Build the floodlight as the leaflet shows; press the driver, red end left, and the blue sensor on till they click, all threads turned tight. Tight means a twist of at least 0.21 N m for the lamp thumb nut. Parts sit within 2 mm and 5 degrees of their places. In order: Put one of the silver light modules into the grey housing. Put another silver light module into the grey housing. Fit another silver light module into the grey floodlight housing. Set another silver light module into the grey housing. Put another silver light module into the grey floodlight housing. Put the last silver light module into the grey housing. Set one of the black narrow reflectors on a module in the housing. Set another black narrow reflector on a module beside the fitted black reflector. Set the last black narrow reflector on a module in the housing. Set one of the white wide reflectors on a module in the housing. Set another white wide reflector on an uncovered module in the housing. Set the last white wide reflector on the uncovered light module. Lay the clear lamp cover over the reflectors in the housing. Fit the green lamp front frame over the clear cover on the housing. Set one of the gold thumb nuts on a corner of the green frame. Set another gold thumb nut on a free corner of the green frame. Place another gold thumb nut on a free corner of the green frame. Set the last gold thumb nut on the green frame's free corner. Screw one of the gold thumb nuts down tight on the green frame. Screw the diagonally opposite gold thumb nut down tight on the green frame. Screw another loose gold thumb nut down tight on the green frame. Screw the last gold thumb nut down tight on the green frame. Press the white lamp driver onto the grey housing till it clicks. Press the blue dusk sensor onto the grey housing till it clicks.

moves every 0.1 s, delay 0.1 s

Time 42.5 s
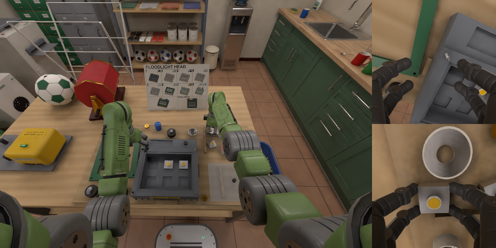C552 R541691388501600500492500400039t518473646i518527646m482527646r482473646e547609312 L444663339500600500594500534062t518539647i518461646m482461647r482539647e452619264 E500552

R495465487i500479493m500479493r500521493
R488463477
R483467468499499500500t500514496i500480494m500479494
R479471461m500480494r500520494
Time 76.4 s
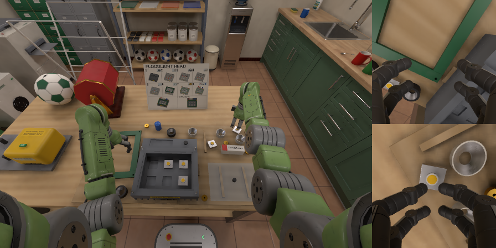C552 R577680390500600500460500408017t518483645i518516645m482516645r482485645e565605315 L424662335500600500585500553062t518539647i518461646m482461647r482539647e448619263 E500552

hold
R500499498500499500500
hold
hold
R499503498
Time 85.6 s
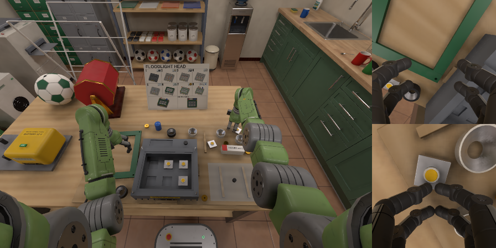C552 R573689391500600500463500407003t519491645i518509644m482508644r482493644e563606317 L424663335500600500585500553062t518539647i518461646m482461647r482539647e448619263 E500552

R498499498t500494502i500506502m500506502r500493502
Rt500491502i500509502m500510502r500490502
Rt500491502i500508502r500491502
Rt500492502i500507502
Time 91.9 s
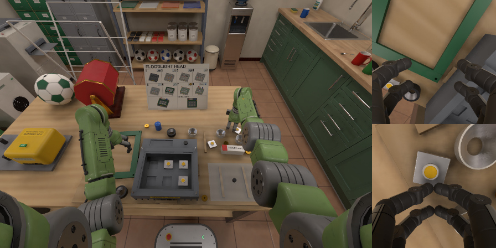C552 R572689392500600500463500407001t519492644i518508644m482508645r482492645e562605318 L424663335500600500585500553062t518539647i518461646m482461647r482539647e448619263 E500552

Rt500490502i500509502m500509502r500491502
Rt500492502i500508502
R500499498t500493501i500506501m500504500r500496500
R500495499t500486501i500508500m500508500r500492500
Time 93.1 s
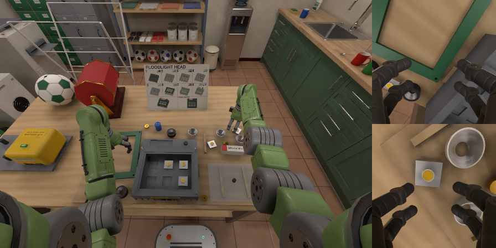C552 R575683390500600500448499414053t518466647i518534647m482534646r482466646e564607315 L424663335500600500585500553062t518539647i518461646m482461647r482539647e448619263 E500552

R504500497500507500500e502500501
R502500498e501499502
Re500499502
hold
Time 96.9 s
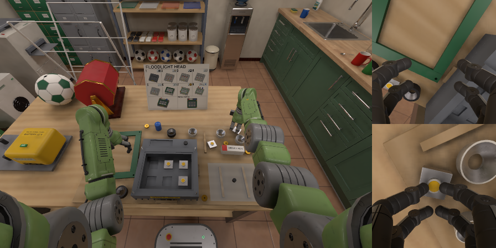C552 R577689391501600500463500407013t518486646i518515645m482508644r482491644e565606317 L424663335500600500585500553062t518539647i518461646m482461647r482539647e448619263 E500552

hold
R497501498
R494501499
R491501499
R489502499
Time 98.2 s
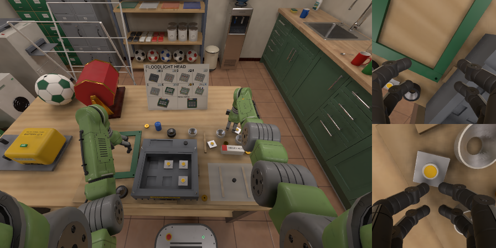C552 R572689392500600500463500407014t518485646i518515646m482515646r482485646e562606318 L424663335500600500585500553062t518539647i518461646m482461647r482539647e448619263 E500552

Rt500495501i500501500
R500499498t500493501i500504500m500503500r500496500
R501493498t500491500i500509500m500509500r500491500
R501487498t500489500i500514500m500514500r500486500
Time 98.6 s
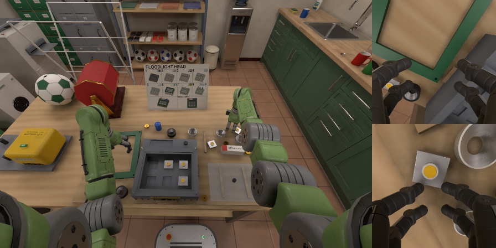C552 R572689392500600500463500407025t518478647i518519647m482518646r482482647e562606317 L424663335500600500585500553062t518539647i518461646m482461647r482539647e448619263 E500552

R500486497500501500500t500491500i500513500m500513500r500487500
R501489496500503500500
R504490496500507500500e502496499 Le500501502
R507491496500510501500
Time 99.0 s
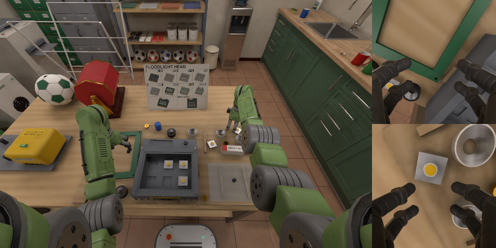C552 R572685391500600500461500408050t518467647i518533647m482532647r482468647e562607316 L424663335500600500585500553062t518539647i518461646m482461647r482539647e448619263 E500552

R508494496500513501500
R509500494500514500500
R507500496500511500500
R504500496500507500500
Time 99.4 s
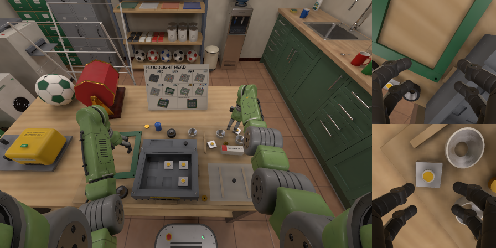C552 R575684390500600500446500416052t518466647i518534647m482534647r482466647e564608314 L424664335500600500585500553062t518539647i518461646m482461647r482539647e448620263 E500552

hold
hold
hold
R500499498500498500500t500506500i500494500m500495500r500506500
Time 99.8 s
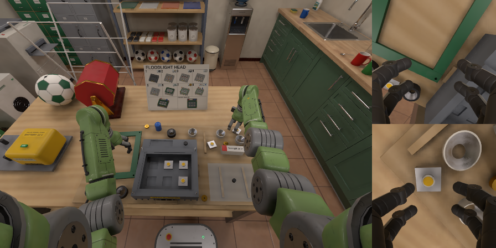C552 R576684390500600500441500420052t518466647i518534647m482534647r482466647e564608314 L424664335500600500585500553062t518539647i518461646m482461647r482539647e448620263 E500552

R500498498500494500500t500512500i500489500m500489500r500511500
R501497498500489500500t500512500i500488500m500488500r500512500
R501496498500484500500t500504499i500495499m500495499r500505499
R500495498500481500500t500514496i500480494m500481494r500519494
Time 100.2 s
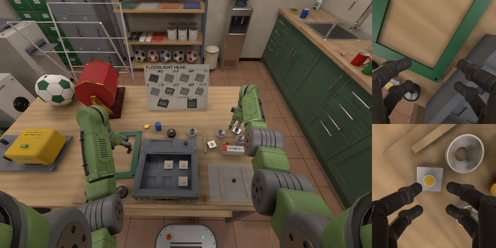C552 R577683390500600500450500413030t518478647i518524647m482524647r482476647e564608314 L424664335500600500585500553062t518539647i518461646m482461647r482539647e448620263 E500552

R500496498500480500500t500502500i500497500m500497500r500503500
R500496498500481499500t500508498i500489497m500490497r500511497
R501496498500482499500t500495502i500506503m500506503r500494503
R500497498500486500500i500505502r500495502
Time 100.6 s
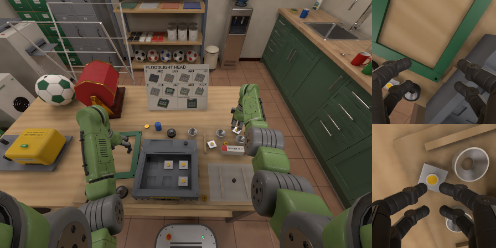C552 R577682390500600500476500403013t518485645i518513644m482514644r482487644e564607314 L424664335500600500585500553062t518539647i518461646m482461647r482539647e448620263 E500552

R500499498500491500500
R500499498500496500500
hold
hold
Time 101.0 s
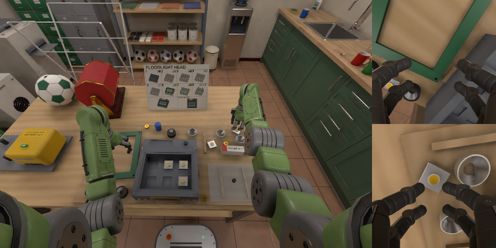C552 R577682389500600500488500401024t518480647i518519647m482520647r482480647e564607314 L424664335500600500585500553062t518539647i518461646m482461647r482539647e448620263 E500552

R500503498
R500508498
R500513498
R500514499
R499514499
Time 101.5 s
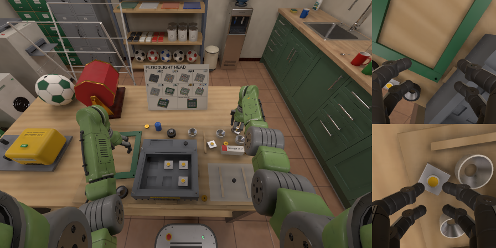C552 R577685389500600500487500401024t518480647i518520647m482520647r482480647e565607314 L424664335500600500585500553062t518539647i518461646m482461647r482539647e448620263 E500552

R499511498
R500506498
hold
hold
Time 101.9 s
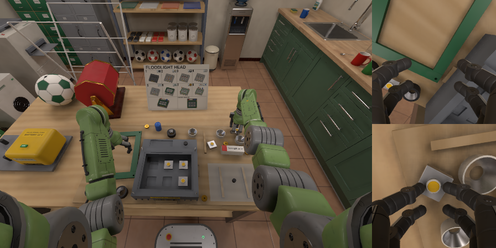C552 R577690389500600500487500401024t518480647i518520647m482520647r482480647e565607315 L424664335500600500585500553062t518539647i518461646m482461647r482539647e448620263 E500552

R500501498500499501500t500503500i500497500m500497500r500503500
Rt500505500i500495500m500495500r500505500
Rt500505500m500495500
Rt500502500i500498500m500498500r500501500
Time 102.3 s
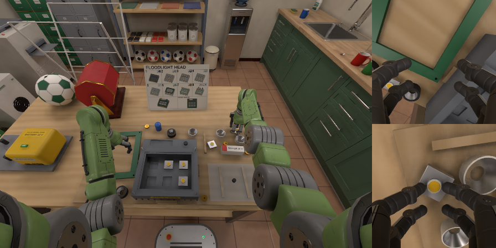C552 R577690390500600500488500401020t518483647i518518647m482518647r482483647e565607316 L424664335500600500585500553062t518539647i518461646m482461647r482539647e448620264 E500552

Rt500505498i500492497m500492497r500507497
hold
Rt500506497i500491497m500492497r500508497
Rt500506498m500496499r500504499
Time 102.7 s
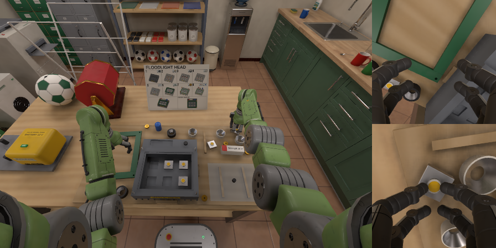C552 R577690390500600500488500401015t518485646i518516646m482511645r482489645e565607316 L424664335500600500585500553062t518539647i518461646m482461647r482539647e448620264 E500552

R499500497t500505499
R497501497
R494501496
R490501496
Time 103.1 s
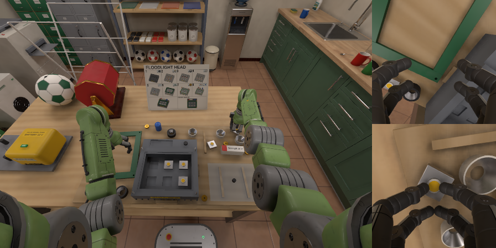C552 R577689390500600500488500401013t518486646i518515646m482507644r482492644e565607316 L424664335500600500585500553062t518539647i518461646m482461647r482539647e448620264 E500552

R488502495
R490502496t500504499i500494499m500498500r500502500
R493500496t500503499
R495499497t500499500i500501500m500501500r500499500
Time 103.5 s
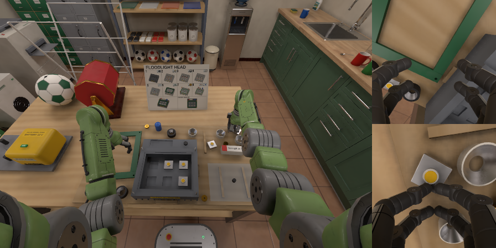C552 R573690389500600500488500401003t518490645i518509644m482507644r482492644e563609314 L424664335500600500585500553062t518539647i518461646m482461647r482539647e448620263 E500552

Rt500494502i500507502m500507502r500494502
Rt500491502i500511502m500510502r500490502
Rt500491502i500509502m500509502r500491502
Rt500492501
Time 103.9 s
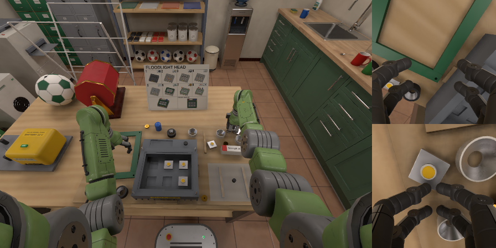C552 R571690389500600500488500401006t518489645i518511645m482511645r482489645e562610314 L424664335500600500585500553062t518539647i518461646m482461647r482539647e448620263 E500552

Rt500493502i500503501m500504501r500497501
R500494498t500488501i500508500m500508500r500492500
R501488498t500486500i500513500m500513500r500487500
R501486498500501500500t500488499i500514500m500514500r500485500
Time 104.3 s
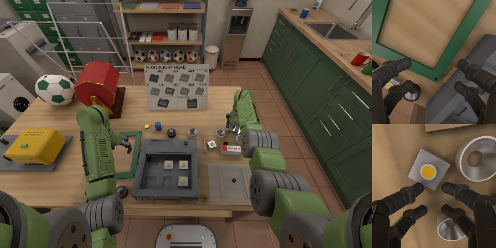C552 R571689388500600500488499401027t518477647i518520646m482520647r482481647e562610313 L424664335500600500585500553062t518539647i518461646m482461647r482539647e448620263 E500552

R501489498500503500500
R502490498500507500500t500498500
R503492498500511500500r500498500
R505495498500515500500
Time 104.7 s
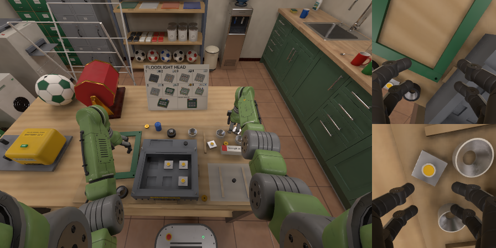C552 R572685389500600500485500401051t518466646i518532646m482532647r482467647e562610313 L424664335500600500585500553062t518539647i518461646m482461647r482539647e448620263 E500552

R506497498500517500500i500501500m500501500
R506498498500518500500
R506499498500518500500
R505500498500517500500
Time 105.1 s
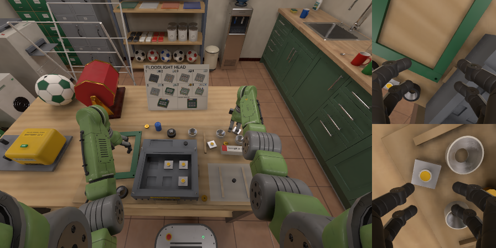C552 R574683388500600500461500408052t518466647i518534646m482534647r482466647e563610312 L424664335500600500585500553062t518539647i518461646m482461647r482539647e448620263 E500552

R504500498500515500500
R503500498500511500500
R502500498500506500500
R501500498500503500500
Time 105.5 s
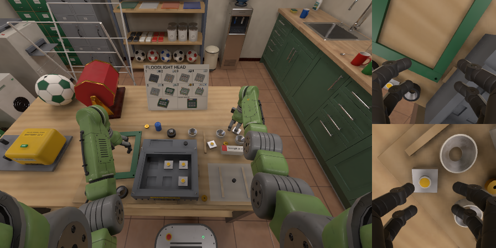C552 R576684388500600500442500419052t518466647i518534646m482534647r482466647e564611312 L424664335500600500585500553062t518539647i518461646m482461647r482539647e448620263 E500552

hold
hold
R500499499500498500500t500503500i500498500m500497500r500503500
R500498499500495500500t500508500i500492500m500491500r500508500
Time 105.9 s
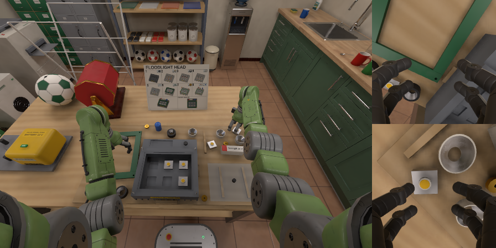C552 R576684388500600500440500420052t518466647i518534646m482534647r482466647e564611312 L424664335500600500585500553062t518539647i518461646m482461647r482539647e448620263 E500552

R500497499500491500500t500512500i500488500m500488500r500512500
R500496500500488500500t500511500i500489500m500489500r500511500
R500496500500485500500t500508498i500489498m500488497r500512497
R500496500500484500500t500501500i500499500m500498500r500501500
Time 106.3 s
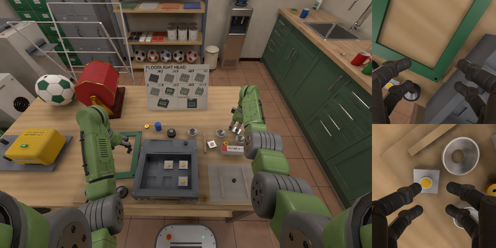C552 R577683388500600499449499414030t518478647i518524646m482523647r482477647e564610313 L424664335500600500585500553062t518539647i518461646m482461647r482539647e448620263 E500552

R500497500500483500500t500503499i500496499m500495499r500504499
R500497500501483500500t500511497i500486495m500486495r500514495
R500497500501484500500t500501500i500498500m500498500r500502500
R501497500500486499500t500496502i500504502m500506502r500495502
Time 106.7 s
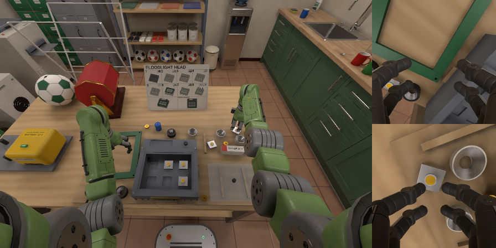C552 R577682389500600500472500404016t518484645i518516644m482514645r482485644e564608313 L424664335500600500585500553062t518539647i518461646m482461647r482539647e448620263 E500552

R501497500500490499500i500508503
R500498499500494500500t500497501
R499498499500497500500
hold
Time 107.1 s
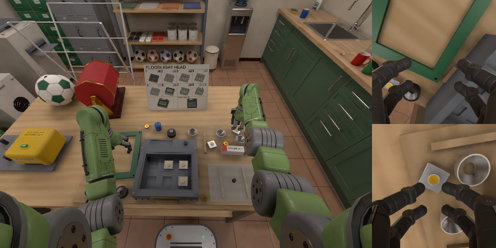C552 R577682390500600500487500401023t518480647i518519646m482519646r482481646e564607314 L424664335500600500585500553062t518539647i518461646m482461647r482539647e448620263 E500552

R500499498
hold
R500500498
R500503498
R500508498501500501500
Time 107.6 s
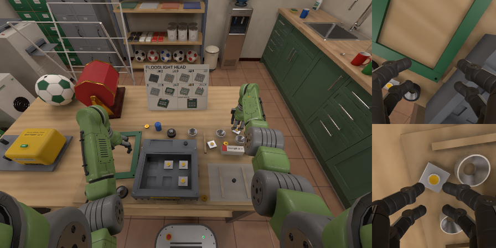C552 R577682389501600500488500401024t518480647i518519646m482520647r482480646e564607314 L424664335500600500585500553062t518539647i518461646m482461647r482539647e448620263 E500552

R500512498
R500515498
R500514499
R500512498
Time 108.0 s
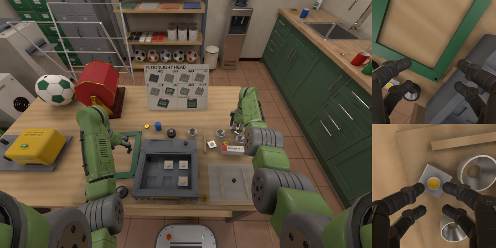C552 R577687389500600500488500401024t518480647i518520646m482520647r482480646e565608314 L424664335500600500585500553062t518539647i518461646m482461647r482539647e448620263 E500552

R500506498
hold
hold
Rt500502500i500498500m500497500r500502500
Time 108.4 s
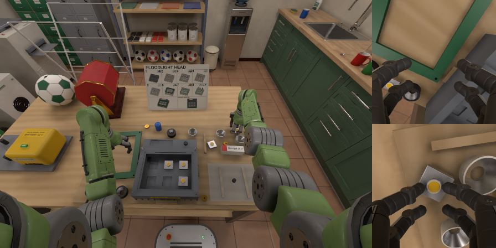C552 R577690390500600500488500401023t518480646i518520646m482520647r482480646e565608315 L424664335500600500585500553062t518539647i518461646m482461647r482539647e448620263 E500552

Rt500505500i500496500m500495500r500504500
Rr500504500
Rt500504500i500496500m500496500r500505500
Rt500505498i500493498m500492497r500507497
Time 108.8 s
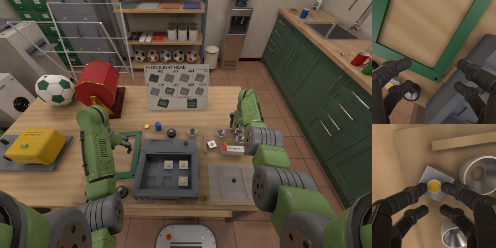C552 R577690390500600501488501401018t518484647i518518646m482516647r482483646e565608315 L424664335500600500585500553062t518539647i518461646m482461647r482539647e448620263 E500552

Ri500493497r500507497
Rt500506498i500491498m500493498r500506498
Ri500492498
hold
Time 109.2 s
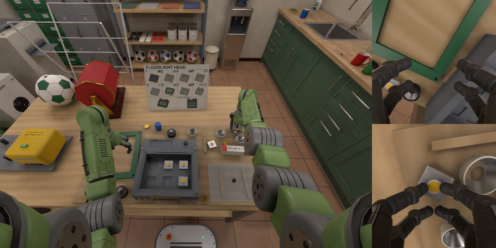C552 R577690390500600500488500401014t518486646i518516646m482507644r482491644e565608315 L424664335500600500585500553062t518539647i518461646m482461647r482539647e448620263 E500552

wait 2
R497501497
R494501497
R490501496
R488501496
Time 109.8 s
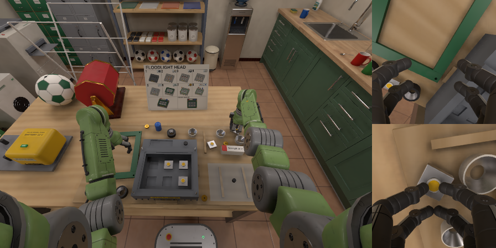C552 R576689390500600501488501401012t519486646i518514646m482507644r482492644e564609315 L424664335500600500585500553062t518539647i518461646m482461647r482539647e447620264 E500552

R489501496t500504499i500495498m500498499r500502499
R492500496i500497499
R496499497t500499500i500501500m500501500r500499500
Rt500494501i500507502m500507502r500494502
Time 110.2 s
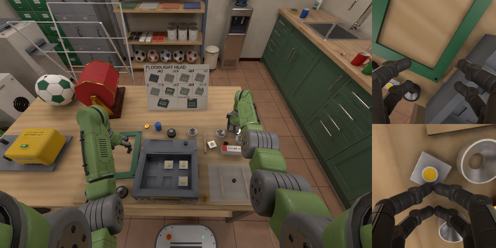C552 R572690389500600500488500401000t518491644i518508643m482506644r482492644e562611313 L424664335500600500585500553062t518539647i518461646m482461647r482539647e448620263 E500552

Rt500491502i500510503m500511503r500490503
Rt500492502m500510502
Rt500493502
R500499499t500493501i500504500m500504500r500496500
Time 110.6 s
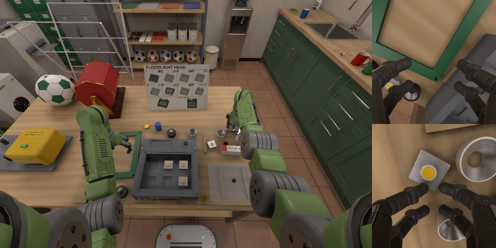C552 R572690389500600500488500401013t518486645i518515646m482514646r482485646e562611313 L424664335500600500585500553062t518539647i518461646m482461647r482539647e448620263 E500552

R500494498t500488501i500508500m500508500r500492500
R500489498t500484500i500513500m500513500r500487500
R500487498500501500500i500514501m500514500r500486500
R501489498500503500500
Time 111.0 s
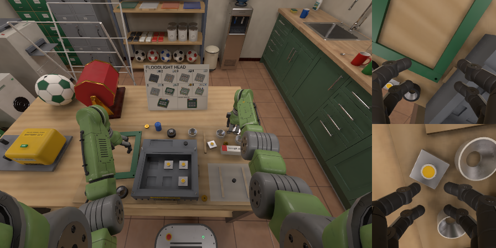C552 R572688388500600500488500401036t518472647i518524646m482524647r482476647e562611312 L424664335500600500585500553062t518539647i518461646m482461647r482539647e448620263 E500552

R502491498500506500500t500499500
R504491499500511500500i500502500
R505494498500515500500
R506497498500517500500
